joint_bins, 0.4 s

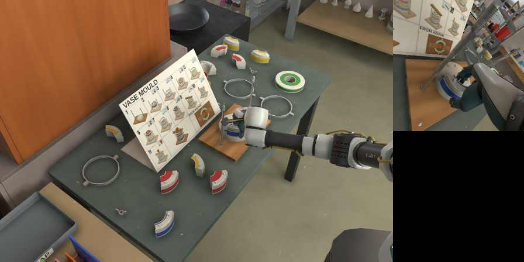R joints 5 45 64 4 -57 72, 370 -695 72, 2 -10 -99, 29 -95 11, 44, tips 15 17 124, 23 77 126, 6 76 126, -10 41 63, -22 39 58. Torso joints 444. Base. Camera 410 357 1148, 8 -69 -72, -99 -12 0

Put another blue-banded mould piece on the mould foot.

125 132 136 132 123 129 118 128 128 128 128 128 128 128 128 128 128 127 130 129 128 129 128 128 128 128
